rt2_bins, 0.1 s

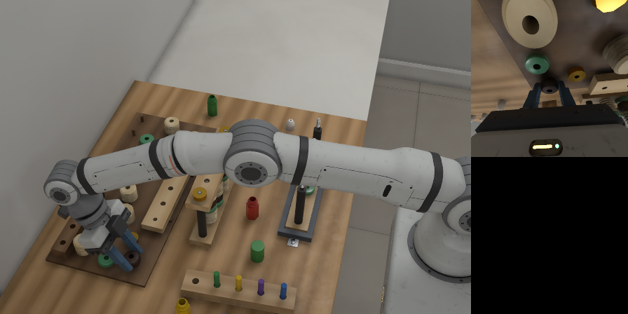R 689 150 28, -48 4 -87, -8 -100 0, 36. Base. Camera 274 777 1082, 19 -66 -72, -96 -27 -1

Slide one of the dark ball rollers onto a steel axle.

0 128 128 134 128 128 128 195 128 128 128
